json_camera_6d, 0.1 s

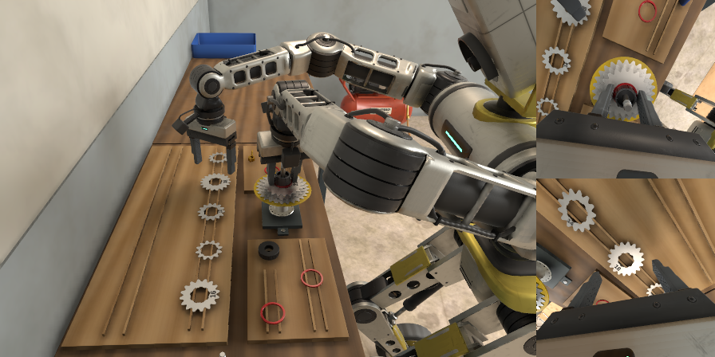R -134 -38 896, -1 82 57, -89 -27 38, 89. L 32 -1 790, -5 66 75, 98 -13 18, 41. Base. Camera 554, 1 -82 -57
{"right": {"position": [-0.134, -0.038, 0.896], "rotation": [-0.465, 0.500, -0.731, -0.885, -0.269, 0.380], "gripper": 0.089}, "left": {"position": [0.032, -0.001, 0.790], "rotation": [-0.213, -0.740, 0.638, 0.976, -0.129, 0.176], "gripper": 0.041}, "base": [0.000, 0.000, 0.000]}

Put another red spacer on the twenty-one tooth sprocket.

{"right": {"position": [-0.134, -0.029, 0.902], "rotation": [-0.465, 0.500, -0.731, -0.885, -0.269, 0.380], "gripper": 0.089}, "left": {"position": [0.032, -0.001, 0.790], "rotation": [-0.213, -0.740, 0.638, 0.976, -0.130, 0.176], "gripper": 0.055}, "base": [0.000, 0.000, 0.000]}
